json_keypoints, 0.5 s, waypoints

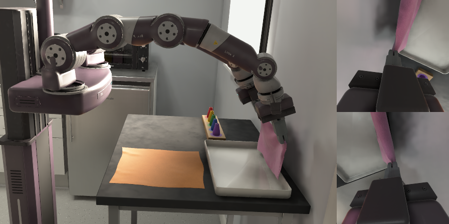R 710 -254 1018, 38 2 -93, 93 2 38, 2. L 705 -40 1017, 49 1 -87, -87 -2 -49, 2. Base. Camera 377 -1165 1373, 0 95 -31, 100 2 5
{"right": {"points": [664.7, -255.8, 1129.5, 699.5, -253.8, 1014.1, 720.2, -253.3, 1022.5]}, "left": {"points": [646.1, -40.6, 1122.0, 695.0, -39.8, 1011.9, 714.1, -39.4, 1022.6]}, "base": [0.0, 0.0, 0.000]}

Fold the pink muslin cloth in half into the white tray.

{"right": {"points": [665.5, -255.6, 1129.8, 699.6, -253.8, 1014.3, 718.8, -253.3, 1021.8]}, "left": {"points": [645.6, -40.6, 1121.0, 695.4, -39.8, 1011.4, 712.8, -39.4, 1021.1]}, "base": [0.2, 0.0, 0.001]}
